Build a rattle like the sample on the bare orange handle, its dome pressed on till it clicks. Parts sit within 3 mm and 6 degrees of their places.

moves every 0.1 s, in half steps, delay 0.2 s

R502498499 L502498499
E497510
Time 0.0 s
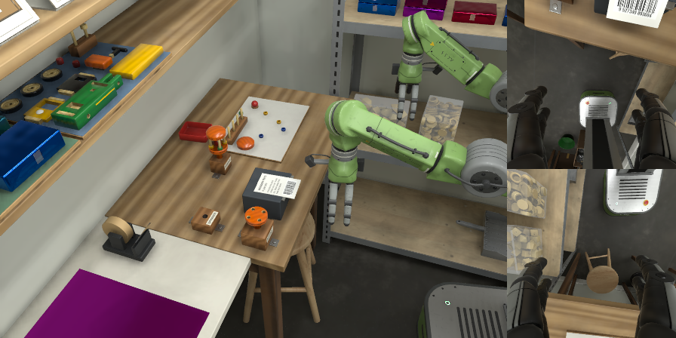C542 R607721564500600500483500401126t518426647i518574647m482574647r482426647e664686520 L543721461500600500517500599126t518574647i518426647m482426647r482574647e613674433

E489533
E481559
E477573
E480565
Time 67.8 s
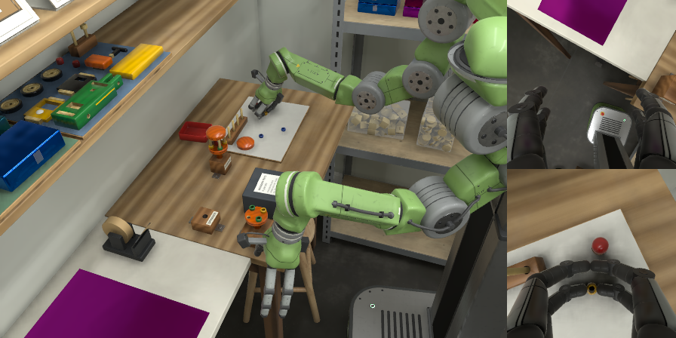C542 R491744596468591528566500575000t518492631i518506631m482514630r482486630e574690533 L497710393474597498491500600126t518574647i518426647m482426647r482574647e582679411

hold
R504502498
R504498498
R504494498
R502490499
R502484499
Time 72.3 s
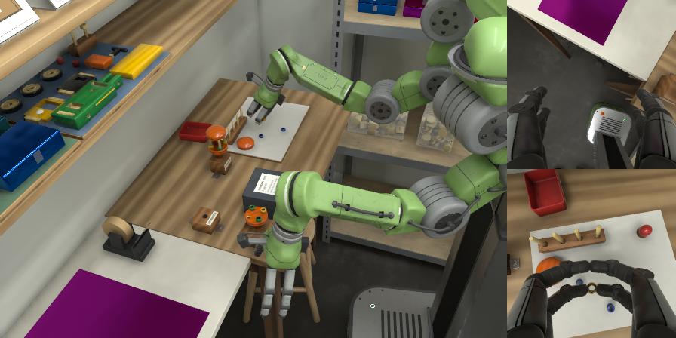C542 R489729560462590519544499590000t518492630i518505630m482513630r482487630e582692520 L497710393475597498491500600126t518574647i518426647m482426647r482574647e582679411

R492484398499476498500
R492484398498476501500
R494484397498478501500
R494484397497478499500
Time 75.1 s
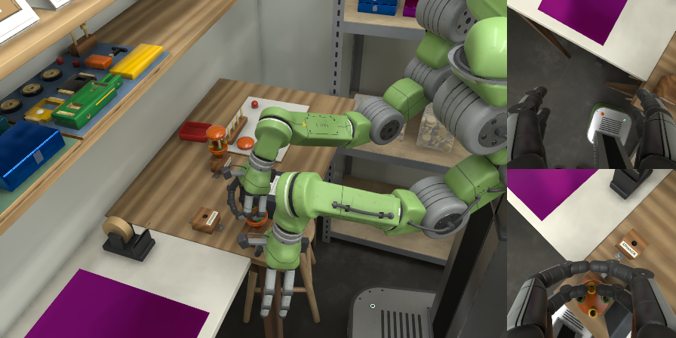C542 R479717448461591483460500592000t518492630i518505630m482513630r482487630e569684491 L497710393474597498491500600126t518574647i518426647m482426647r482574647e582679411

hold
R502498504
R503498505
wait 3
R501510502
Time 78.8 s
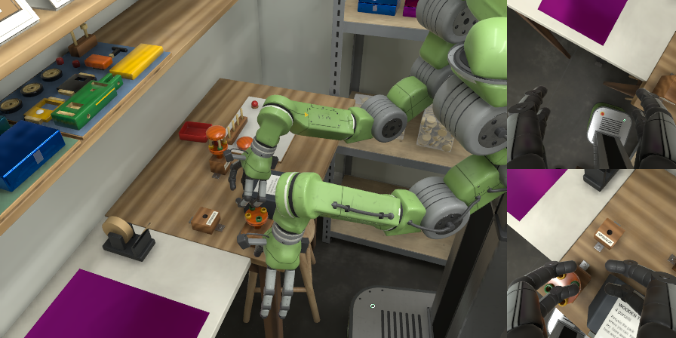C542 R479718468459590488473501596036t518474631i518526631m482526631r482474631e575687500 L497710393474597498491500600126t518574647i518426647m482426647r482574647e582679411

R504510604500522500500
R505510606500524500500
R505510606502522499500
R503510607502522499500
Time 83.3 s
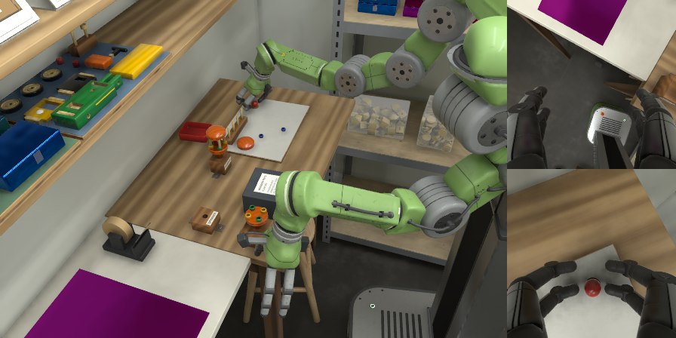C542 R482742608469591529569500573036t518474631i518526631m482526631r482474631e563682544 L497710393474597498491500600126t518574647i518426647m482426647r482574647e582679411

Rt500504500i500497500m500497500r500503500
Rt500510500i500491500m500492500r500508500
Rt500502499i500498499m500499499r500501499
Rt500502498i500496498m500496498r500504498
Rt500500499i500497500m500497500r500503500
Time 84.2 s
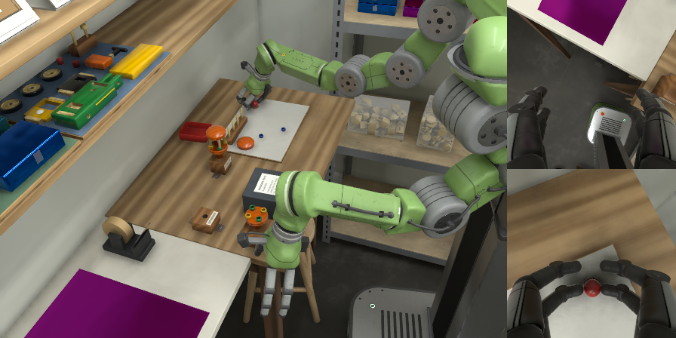C542 R482742608469591529569500573020t518481630i518517631m482520631r482481631e563682544 L497710393474597498491500600126t518574647i518426647m482426647r482574647e582679411

Rt500501500i500499500m500499500r500501500
Rt500500499i500497498m500494498r500504498
Rt500502498i500493496m500490496r500508495
Rt500504497i500491495m500488495r500511494
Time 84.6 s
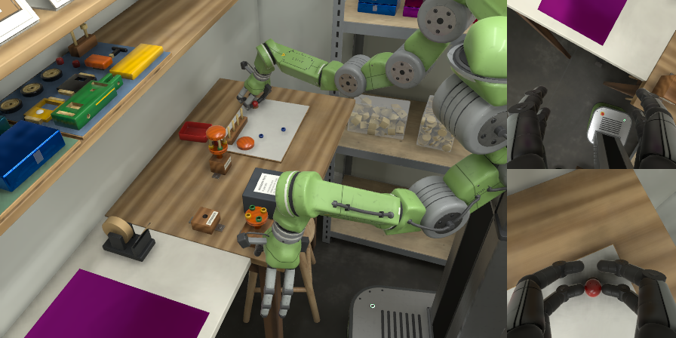C542 R482742608469591529569500573016t518483630i518515630m482520631r482482631e563682544 L497710393474597498491500600126t518574647i518426647m482426647r482574647e582679411

Rr500510495
hold
Rt500501500i500499500
R502496499
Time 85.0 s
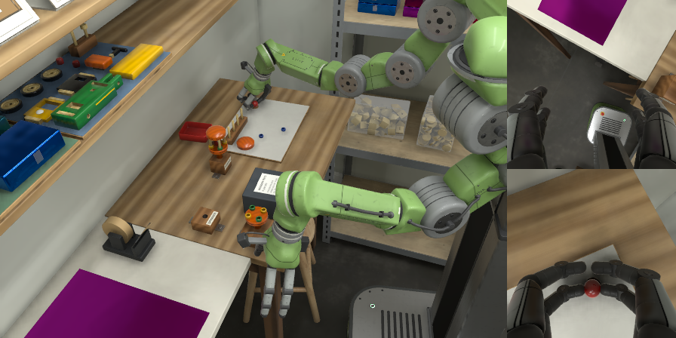C542 R482742608469591529569500573003t518487627i518507626m482519630r482483630e563682544 L497710393474597498491500600126t518574647i518426647m482426647r482574647e582679411

R502486499
R502476499t500499500i500501501m500491496r500509496
R502466499t500498503i500508505m500496501r500502501
R501462497m500495501r500503501
R501464497
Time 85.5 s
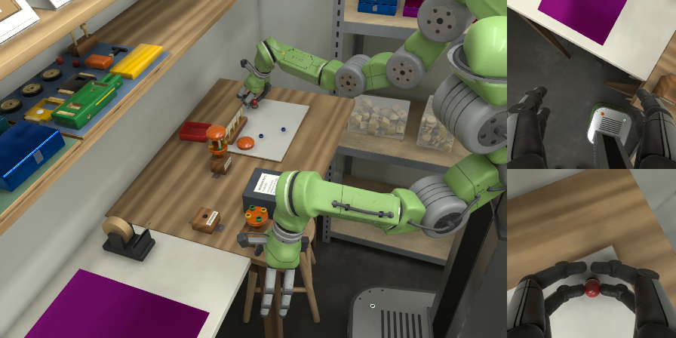C542 R482738608469591529569500573006t518486628i518508627m482519630r482483630e563681543 L497710393474597498491500600126t518574647i518426647m482426647r482574647e582679411

R502468499m500494499r500505500
R502480499m500493498r500506499
Ri500501500r500506498
Rm500493497r500507497
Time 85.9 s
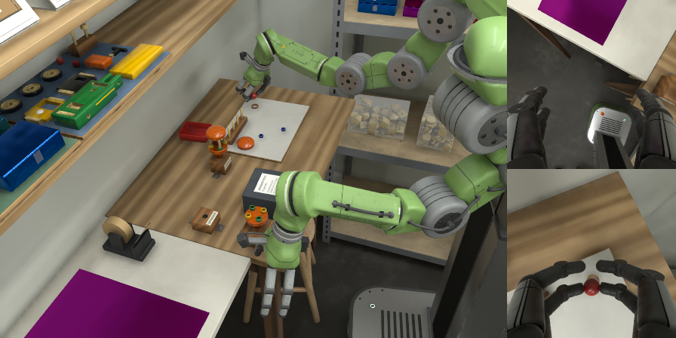C542 R482732608469591529569500573013t518485631i518514631m482518633r482481633e563680544 L497710393474597498491500600126t518574647i518426647m482426647r482574647e582679411

Rm500492496r500508496
R502498495500498500500
R502496481m500491496r500509496
R502492462500498500500m500491495r500509495
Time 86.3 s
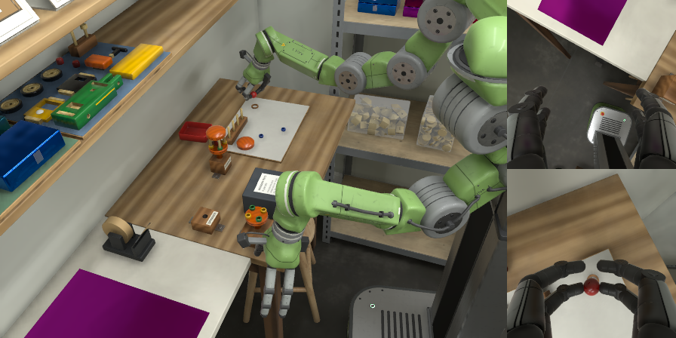C542 R482732608469591528568500573014t518485631i518515631m482518632r482482633e563680543 L497710393474597498491500600126t518574647i518426647m482426647r482574647e582679411

R505488440500496500500r500510495
R506488422500494500500m500490495r500510494
R504486408500494500500m500490495r500511494
R502484400500492500500m500490494
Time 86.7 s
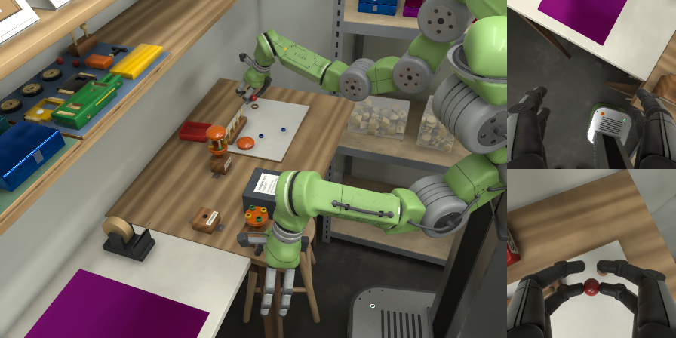C542 R482730596468591528566500575014t518485631i518515631m482517632r482482632e567684537 L497710393475597498491500600126t518574647i518426647m482426647r482574647e582679411

R502486395499492498500m500489494r500511494
R504486395499494498500r500512494
R503484397500494500500m500488494
R503486397500492500500r500512494
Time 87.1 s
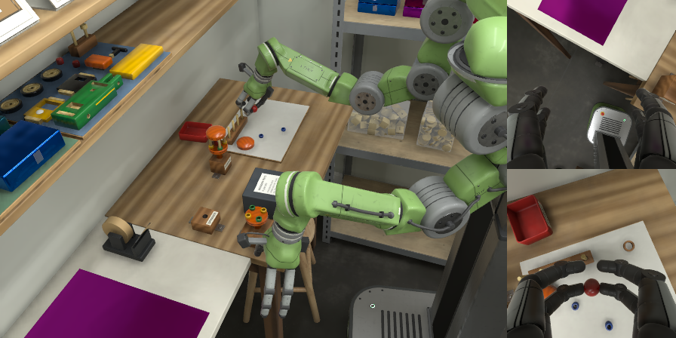C542 R483727574467591526562500578014t518485631i518515631m482518631r482482631e572688526 L497710393475597498491500600126t518574647i518426647m482426647r482574647e582679411

R505486396497492499500r500513493
R505484396497492499500m500487493
R503484397499492498500
R503486397499492498500r500514493
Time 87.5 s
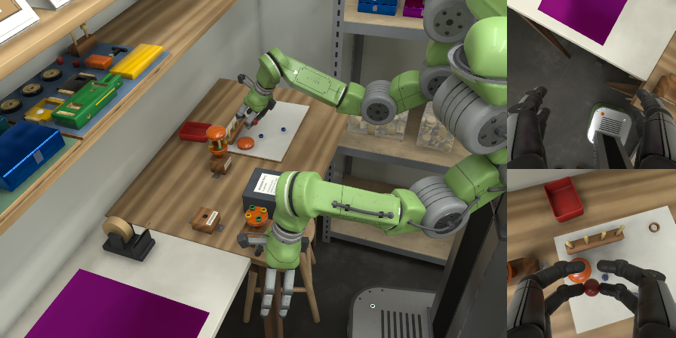C542 R483724551465590524557500582014t518485631i518515631m482518631r482483631e577689518 L497710393475597498491500600126t518574647i518426647m482426647r482574647e582679411

R503484397500492500500m500486493
R505486396500492500500r500515492
R503484397498492501500m500485492
R504486399497492499500
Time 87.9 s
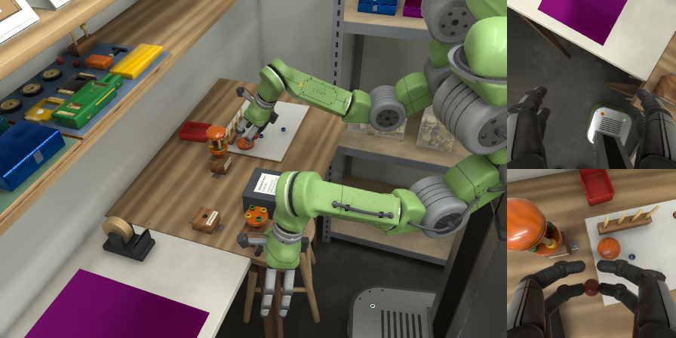C542 R484720528464590523552499585014t518485631i518515631m482517631r482483631e579689511 L497710393475597498491500600126t518574647i518426647m482426647r482574647e582679411

R506486398497492499500r500516492
R504484399500494500500m500484492
R504484399500494500500
R504484399497492499500r500517491
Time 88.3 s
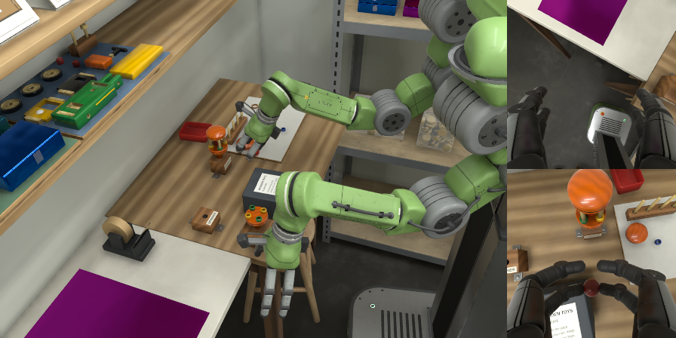C542 R484717505463590521548499588014t518485631i518515631m482517631r482483631e578688505 L497710393475597498491500600126t518574647i518426647m482426647r482574647e582679411

R504486399497492499500m500483491
R504484399500492500500
R506484398500492500500
R504484399498492501500r500518491
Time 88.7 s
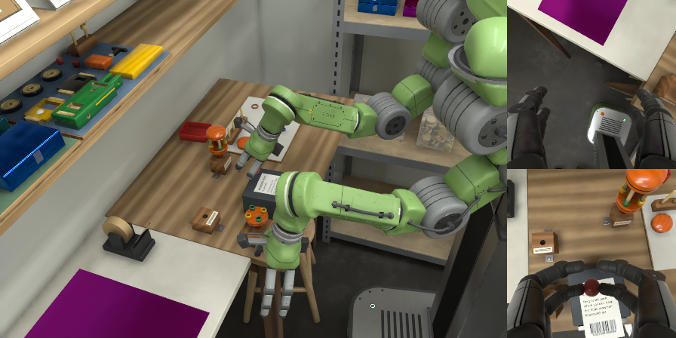C542 R484714480462591519542499591014t518485631i518515631m482517631r482483631e575685497 L497710393475597498491500600126t518574647i518426647m482426647r482574647e582679411

R504486403498492501500m500482491
R505488412498492501500m500482490r500518490
R505502429
R504518452497496499500m500481490r500519490
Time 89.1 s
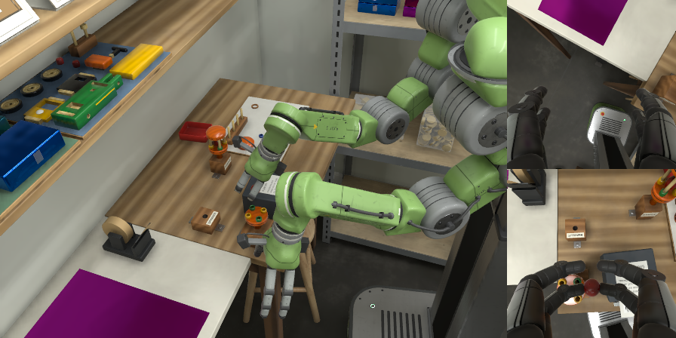C542 R485711459461590516537499593014t518485631i518515631m482517631r482483631e571681488 L497710393474597498491500600126t518574647i518426647m482426647r482574647e582679411

R503528477
R503530497
R503524503m500480489r500519489
R503516503r500520489
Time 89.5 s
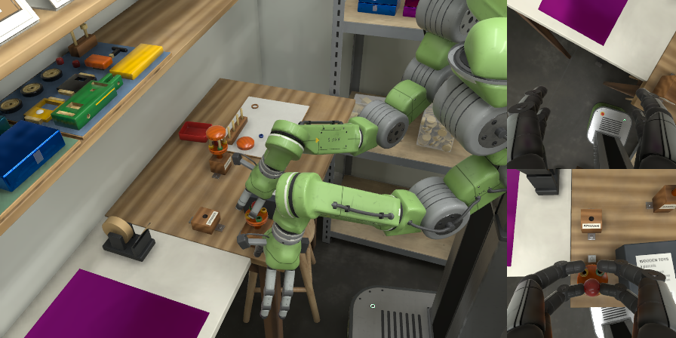C542 R485718454461591515536500593014t518485631i518515631m482517631r482483631e570682486 L497710393475597498491500600126t518574647i518426647m482426647r482574647e582679411

R503512501
R501510502501500502500m500479489
R503506501
Rm500479488
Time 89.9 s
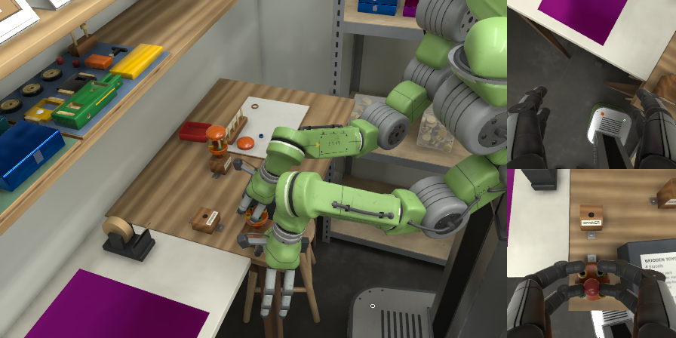C542 R485720454461591516536500593014t518485631i518515631m482517631r482483631e571684486 L497710393474597498491500600126t518574647i518426647m482426647r482574647e582679411

Rr500521488
hold
Rt500497500i500503500m500481489r500518489
Rt500491500i500509500m500487490r500512490
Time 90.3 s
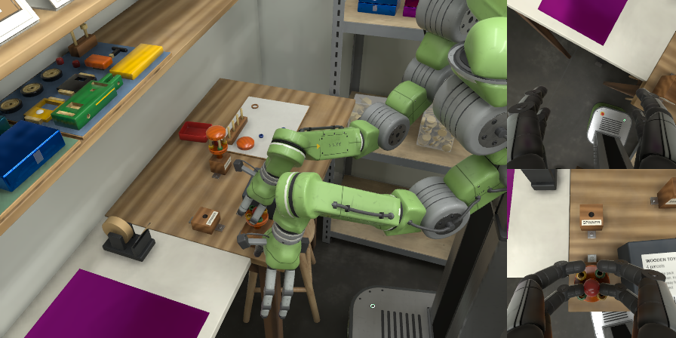C542 R485720454461591515536500593014t518485631i518515631m482517631r482483631e571684486 L497710393474597498491500600126t518574647i518426647m482426647r482574647e582679411

Rt500489501i500511500m500491491r500508491
Rm500493491r500507492
R501498502t500496500m500495493r500506494
Rm500496495r500505496
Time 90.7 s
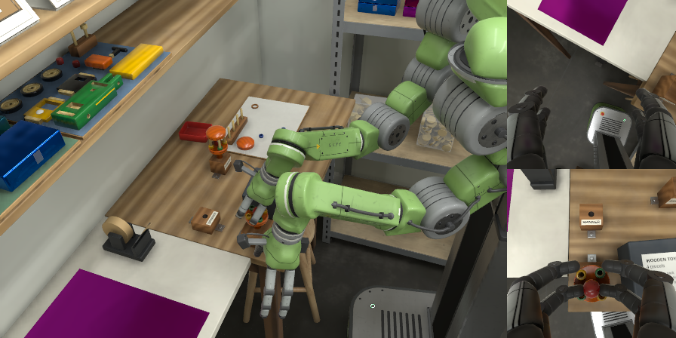C542 R485721454461591516536500593035t518474631i518525631m482517627r482482627e571684486 L497710393475597498491500600126t518574647i518426647m482426647r482574647e582679411

Rm500497498r500503498
Rm500498500r500502500
Rm500500501r500500501
Rm500501502r500499501
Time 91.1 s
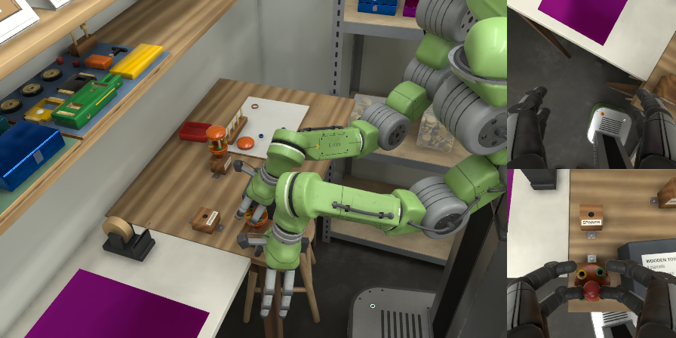C542 R485721454461591516536500593037t518474631i518526631m482519626r482481627e571684486 L497710393474597498491500600126t518574647i518426647m482426647r482574647e582679411

Rm500502502r500498501
Rm500503503r500497502
Rm500504502r500496502
Rm500505503r500495503
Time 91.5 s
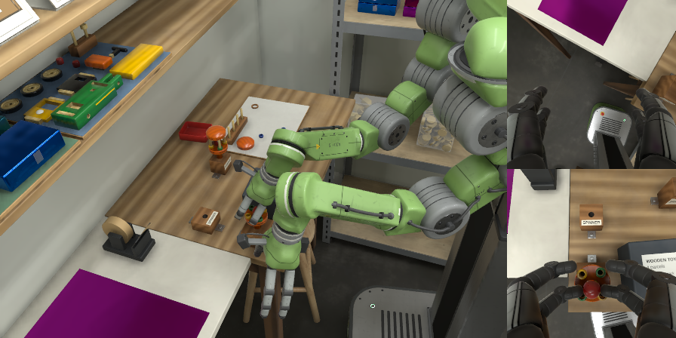C542 R485721454461591516536500593037t518474631i518526631m482520628r482480628e571684486 L497710393475597498491500600126t518574647i518426647m482426647r482574647e582679411

hold
Rm500503501r500497501
hold
R503492501
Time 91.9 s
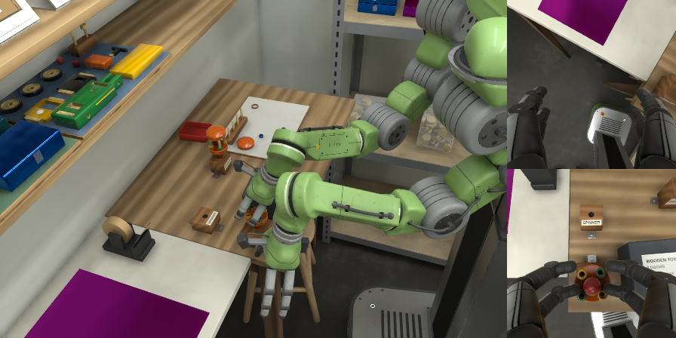C542 R485721454461591516536500593037t518474631i518526631m482525631r482475631e571684486 L497710393475597498491500600126t518574647i518426647m482426647r482574647e582679411

R503486501
R503480501
R503474503
R502466504
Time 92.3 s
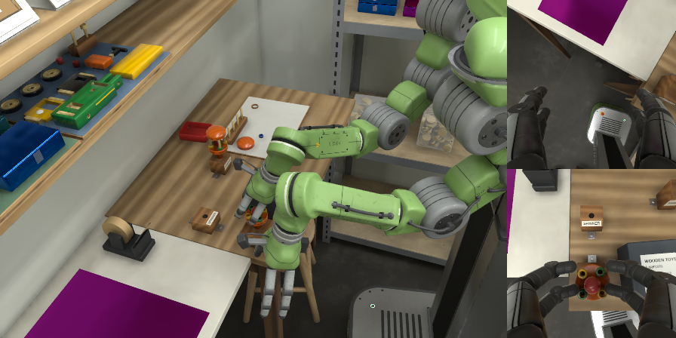C542 R485718454461591516536500593037t518474631i518526631m482526631r482474630e571683486 L497710393475597498491500600126t518574647i518426647m482426647r482574647e582679411

R501460502
R501460502
R503468501
R503480501
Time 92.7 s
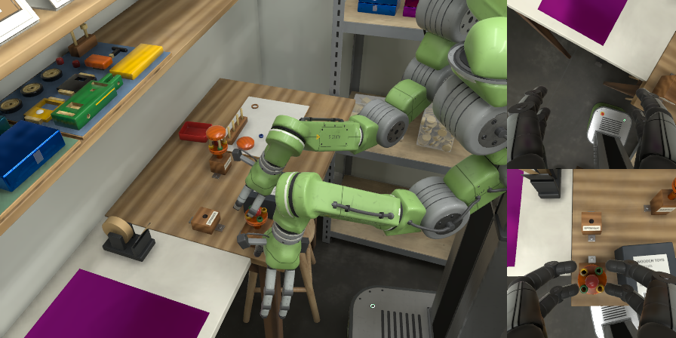C542 R485710454460591515536500593037t518474631i518526631m482526631r482474630e570680485 L497710393475597498491500600126t518574647i518426647m482426647r482574647e582679411

R503492501
hold
hold
hold
hold
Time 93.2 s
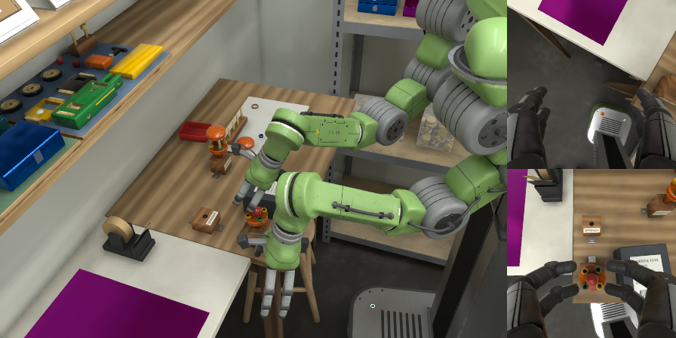C542 R485708454461591516536500593037t518474631i518526631m482526631r482474630e569679485 L497710393474597498491500600126t518574647i518426647m482426647r482574647e582679411

R504498505
hold
hold
hold
Rt500499502i500502502m500502502r500498502
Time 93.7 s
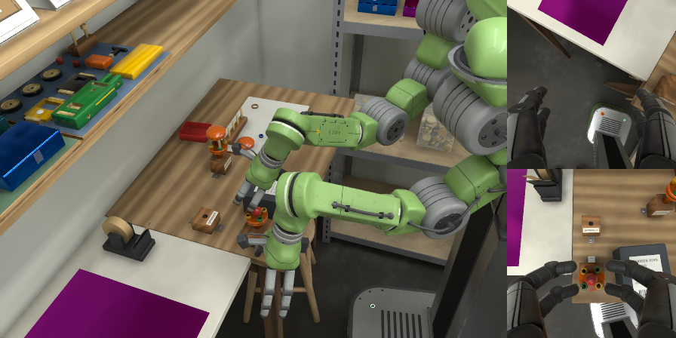C542 R485708454461591516536500593037t518474631i518527631m482526631r482474631e569679485 L497710393474597498491500600126t518574647i518426647m482426647r482574647e582679411

Rt500489510i500512510m500512510r500488510
Rt500474515i500529516m500530516r500471516
Rt500459513i500536514m500537514r500463514
Ri500532507m500532507r500468507
Rt500479501i500520501m500520501r500481502
Rt500490499i500511499m500511499r500489499
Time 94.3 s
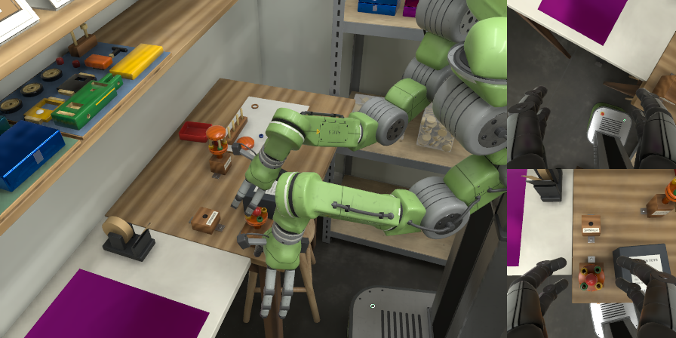C542 R485708454461591516536500593101t518441647i518558647m482558647r482442647e569679485 L497710393475597498491500600126t518574647i518426647m482426647r482574647e582679411

hold
hold
Ri500501500
R503490505t500509500i500494500m500494500r500506500
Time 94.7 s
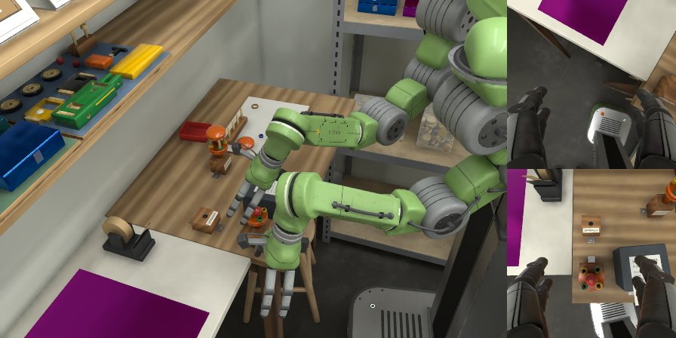C542 R485708454461591516536500593126t518426646i518573647m482574647r482427647e569679485 L497710393475597498491500600126t518574647i518426647m482426647r482574647e582679411

R502476508t500513500i500489500m500488500r500511500
R504474527500502500500t500512500i500489500m500488500r500512500
R506488557500506500500t500509500i500490500m500489500r500511500
R509504582500510500500t500506500i500489500m500489500r500511500
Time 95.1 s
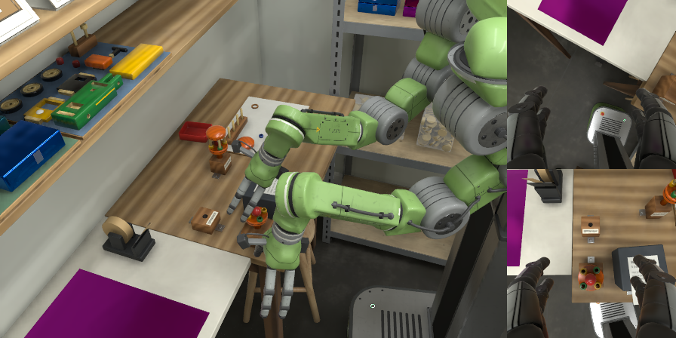C542 R485704457461591516537500593110t518437647i518564647m482563647r482437647e569678486 L497710393475597498491500600126t518574647i518426647m482426647r482574647e582679411

R510510597500512500500t500505500i500489500m500489500r500512500
R508512604500512500500t500505500i500490500m500489500r500511500
R508512602500512500500t500506500i500489500m500489500r500511500
R509512601502512499500t500507500i500489500m500489500r500512500
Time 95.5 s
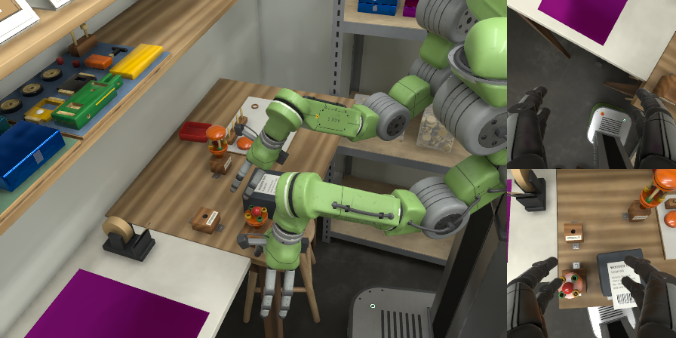C542 R487706477462591518544501590091t518445647i518552647m482551647r482450647e574682495 L497710393474597498491500600126t518574647i518426647m482426647r482574647e582679411

R509510601502510499500t500508500i500489500m500489500r500512500
R509510601502512499500t500509500i500489500m500488500r500512500
R509512601502512499500t500509500i500488500m500488500r500512500
R509512601500512500500t500509500i500488500m500488500r500512500
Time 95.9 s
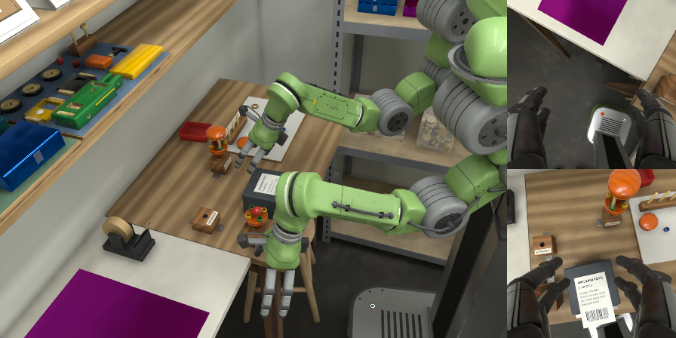C542 R488709496463591521550500587073t518452647i518541647m482540647r482461647e579685503 L497710393475597498491500600126t518574647i518426647m482426647r482574647e582679411

R509512601500512500500t500510500i500487500m500488500r500512500
R508510602502512499500t500512500i500487500m500487500r500513500
R509512601502512499500t500512500i500488500m500494500r500506500
R501512598503512501500t500513500i500494500m500494500r500506500
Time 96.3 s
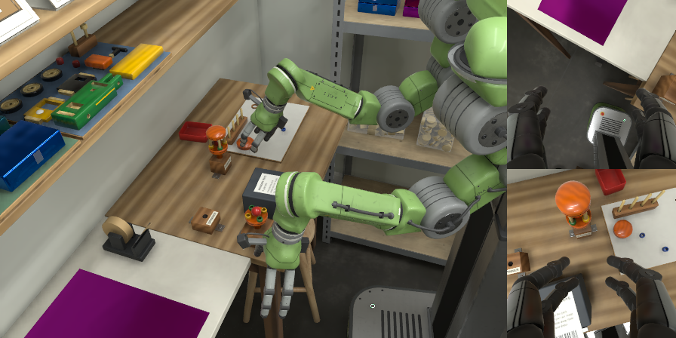C542 R490712522466591524559500581043t518466647i518525647m482524647r482477647e581687509 L497710393474597498491500600126t518574647i518426647m482426647r482574647e582679411

R487512596501512502500t500512500i500496500m500496500
R466512588500512500500t500503499i500493498m500492498r500508498
R443510577502512499500t500502500i500499500m500498500r500501500
R428510564503512501500t500503500
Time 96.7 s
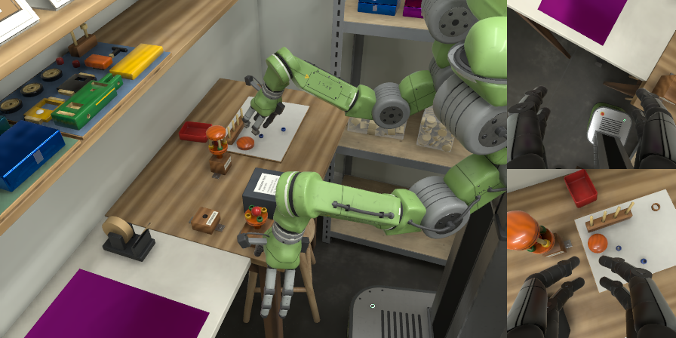C542 R488714541468591526565501576023t518479647i518518647m482519647r482482647e577687515 L497710393474597498491500600126t518574647i518426647m482426647r482574647e582679411

R426514550501510502500i500502500
R434516537501508502500t500503500i500501500m500501500
R444518526502508504500
R457516517502506504500
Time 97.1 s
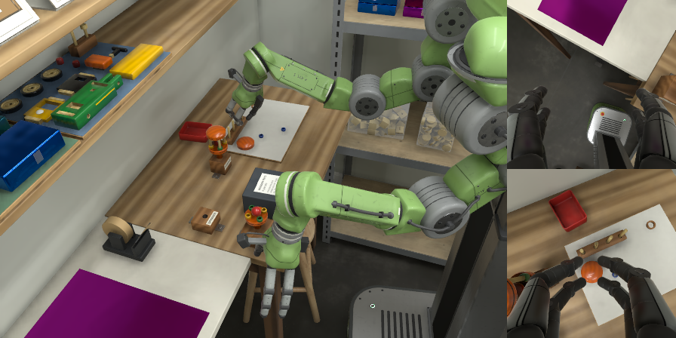C542 R471719555472591529571499570019t518482647i518517647m482517647r482483647e562682520 L496710393474597498491500600126t518574647i518426647m482426647r482574647e582679411

R467514511501504502500
R478508506
hold
hold
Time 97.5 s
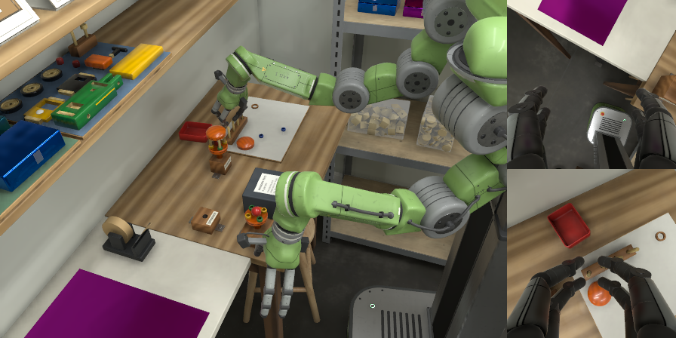C542 R464722558473591531574499567019t518482647i518517647m482517647r482483647e555679522 L497710393474597498491500600126t518574647i518426647m482426647r482574647e582679411

hold
hold
R502500499
hold
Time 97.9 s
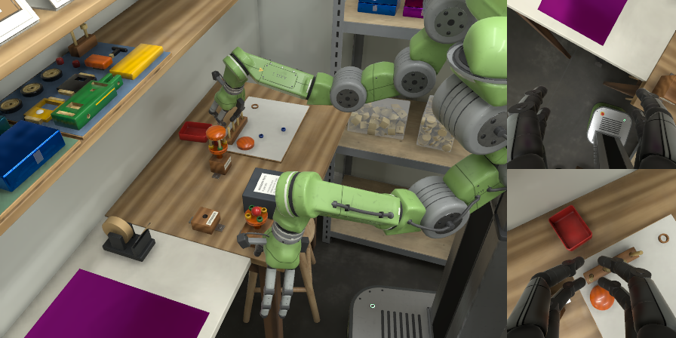C542 R463722558472591531574500567019t518483647i518517647m482517647r482483647e555679522 L497710393474597498491500600126t518574647i518426647m482426647r482574647e582679411

hold
hold
hold
hold
R504498498
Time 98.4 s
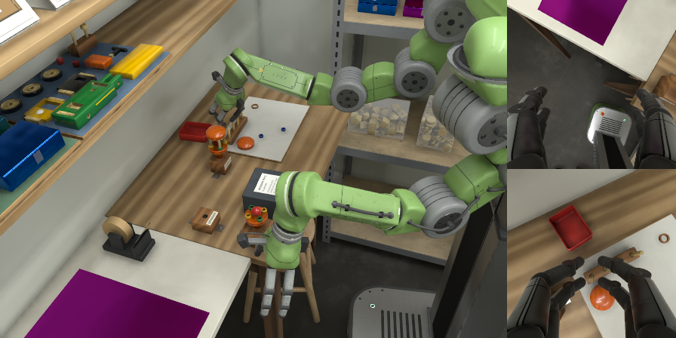C542 R463722558472591531574500567019t518483647i518517647m482517647r482483647e555679522 L497710393474597498491500600126t518574647i518426647m482426647r482574647e582679411

hold
R502498499
hold
R502498499
R502502499
R502516499
R502528499501502502500
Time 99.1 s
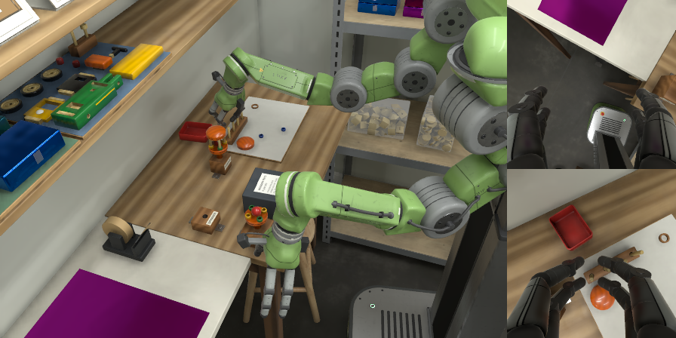C542 R463722558472591531574500567019t518483647i518517647m482517647r482483647e555679522 L497710393474597498491500600126t518574647i518426647m482426647r482574647e582679411

R502530499
R502526499
R501514502
hold
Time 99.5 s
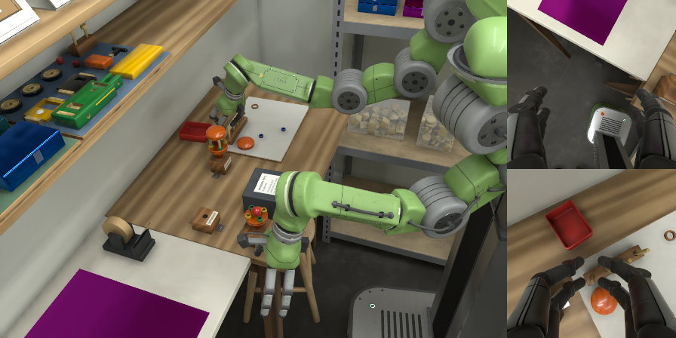C542 R463729558472591532574500567019t518483647i518517647m482517647r482483647e556681522 L497710393474597498491500600126t518574647i518426647m482426647r482574647e582679411

hold
hold
Rt500505500i500495500m500495500r500506500
hold
R502498499t500505500i500495500m500495500
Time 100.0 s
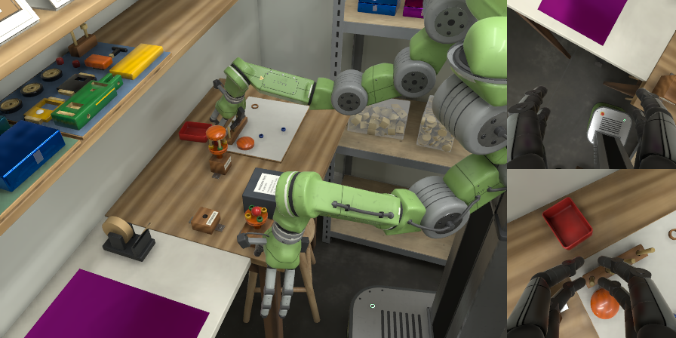C542 R463729558472591532574500567015t518485647i518516647m482515647r482485647e556681522 L497710393474597498491500600126t518574647i518426647m482426647r482574647e582679411

Rt500505500i500495500m500495500r500506500
Rt500505500i500495500m500495500r500506500
Rt500505500i500495500m500495500r500506500
Rt500505500i500495500m500500499r500501499
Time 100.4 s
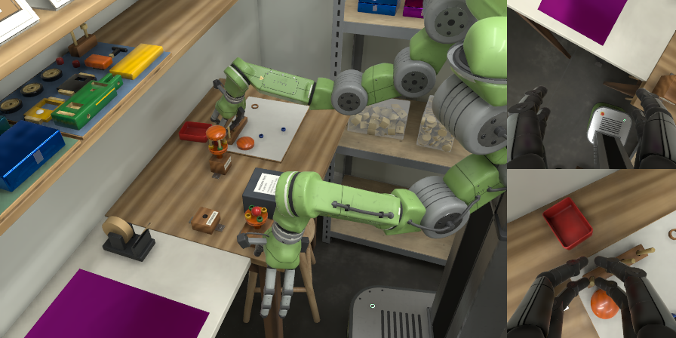C542 R463729558472591532574500567004t518490647i518510647m482511647r482490647e556681522 L497710393474597498491500600126t518574647i518426647m482426647r482574647e582679411

Rt500501499i500498499m500496498r500504498
R502496499t500503498i500494497m500491496r500509496
R502488499t500507496i500489494m500485494r500515493
R503484501t500510495i500485492m500481492r500519491
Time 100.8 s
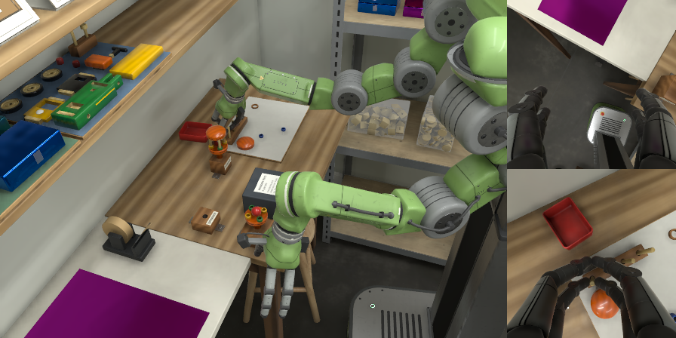C542 R463729558472591532574500567000t518493646i518507646m482511647r482491647e556681522 L497710393474597498491500600126t518574647i518426647m482426647r482574647e582679411

R504484500t500504499i500495498m500491497r500510496
R502482499t500501499i500498499m500494498r500507497
R502478499
R507474497t500501499i500498499
